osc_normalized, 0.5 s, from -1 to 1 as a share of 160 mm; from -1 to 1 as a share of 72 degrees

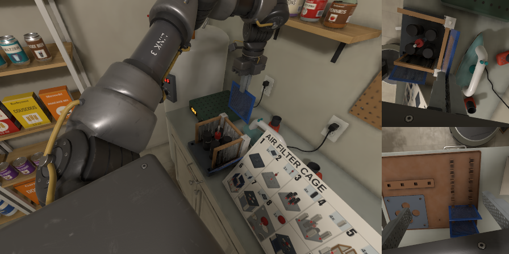R 344 -390 1239, 0 0 -100, 0 100 0, 110. L 617 433 1225, 0 0 -100, 99 -17 0, 3. Base. Head 54 43. Camera 100 67 1585, 43 59 -69, 81 -59 0

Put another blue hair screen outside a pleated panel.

[0.000, 0.000, 0.000, 0.000, 0.000, 0.000, -1.00, 0.008, -0.001, -0.300, 0.000, 0.000, 0.000, 1.00, 0.000, 0.000, 0.000, 0.000, 0.000]
